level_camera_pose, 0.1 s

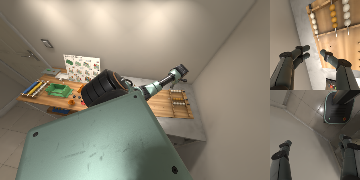R 270 685 -258, 2 99 -12, -47 12 88, 126, tips 0 -75 146, 12 74 147, -12 74 147. L 338 619 545, 13 93 34, -37 37 -86, 27, tips 0 23 146, 12 -22 147, -12 -22 147. Base. Head 66 52. Camera 1659, 0 79 61, 100 0 0
R568671186502599488453512588126t500500500i500500500m500500500 L584655386513593534463537414027t500500500i500500500m500500500 B500500500 E500500

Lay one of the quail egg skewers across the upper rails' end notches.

L594653385510591540477541412028 E499500
